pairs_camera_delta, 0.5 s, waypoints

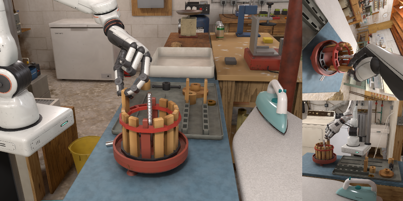R -74 -30 906, -21 95 -22, 91 12 -39, 7, tips 21 51 176, 34 79 178, 9 81 178, -14 61 80, -31 60 72. Base. Camera 538, -2 -93 -38

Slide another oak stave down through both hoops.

position x=+2 y=+40 z=+16 rotation rx=+0.0 ry=+0.1 rz=+0.5 grip=-7 thumb thumb_x=+0 thumb_y=+6 thumb_z=-2 index index_x=-1 index_y=-4 index_z=-1 middle middle_x=+0 middle_y=-2 middle_z=-1 ring ring_x=-1 ring_y=+0 ring_z=-1 little little_x=+1 little_y=-1 little_z=+1 | base forward=+0 left=+0 turn_left=+0.0
